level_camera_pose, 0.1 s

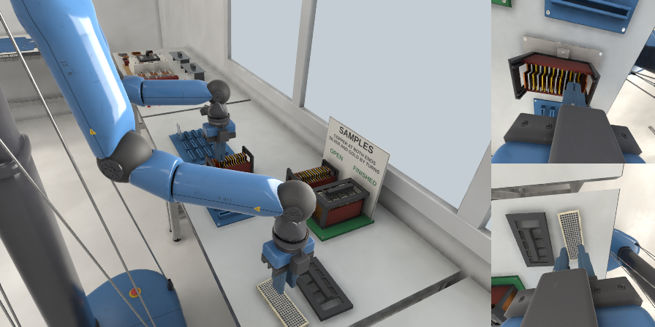R 94 596 457, 0 100 0, -86 0 -52, 20. L -74 582 940, 0 100 0, -91 0 -42, 1. Base. Camera 1478, 1 54 84, 100 -2 0
R523649364500600500414500448020 L481645485500600500409500458001 B500500500

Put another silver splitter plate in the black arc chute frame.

L482645485500600500409500458009
